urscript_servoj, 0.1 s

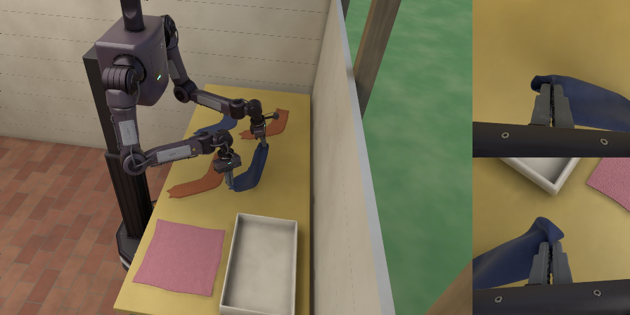R joints 3 19 -31 102 9 -92 74, 453 -177 152, 18 -23 -96, -77 -64 1, 3. L joints 15 -5 -20 78 30 -77 -5, 572 110 153, 29 3 -96, 8 -100 0, 2. Torso joints 930. Base. Camera 621 -1233 1280, -10 73 -68, 99 16 3
servoj([0.0513, 0.3233, -0.5452, 1.7716, 0.1537, -1.6114, 1.2892]) # right
rq_move(248) # right
servoj([0.2660, -0.0827, -0.3504, 1.3698, 0.5265, -1.3470, -0.0932]) # left
rq_move(249) # left
set_torso([0.930])
set_base([0.000, 0.000, 0.0000])

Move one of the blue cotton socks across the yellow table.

servoj([0.0529, 0.3249, -0.5501, 1.7724, 0.1548, -1.6126, 1.2928]) # right
rq_move(254) # right
servoj([0.2635, -0.0820, -0.3477, 1.3728, 0.5251, -1.3466, -0.0949]) # left
rq_move(255) # left
set_base([-0.001, 0.004, 0.0001])
